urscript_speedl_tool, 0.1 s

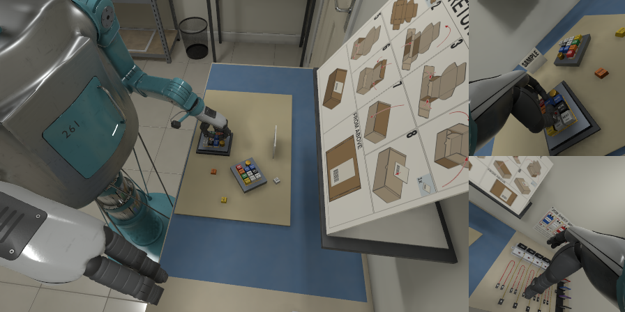R -141 289 69, 0 100 0, 95 0 -32, 96, tips 15 -12 123, 21 106 124, 4 106 125. L -85 775 606, 0 100 0, -100 0 8, 4, tips 18 -32 107, 18 -59 109, 6 -44 68. Base. Camera 818, -3 83 56, 100 3 0

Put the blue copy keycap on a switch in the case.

speedl(in_tool([0.000, 0.000, 0.000, 0.00, 0.00, 0.00]), a=5) # right
rq_move(0) # right
set_thumb([0.000, 0.000, 0.000]) # right
set_index([0.000, 0.000, 0.000]) # right
set_middle([0.000, 0.000, 0.000]) # right
speedl(in_tool([-0.004, 0.005, 0.016, 0.00, 0.00, 0.00]), a=5) # left
rq_move(255) # left
set_thumb([0.000, 0.000, 0.000]) # left
set_index([0.000, 0.000, 0.000]) # left
set_middle([0.000, 0.000, 0.000]) # left
set_base([0.000, 0.000, 0.00])
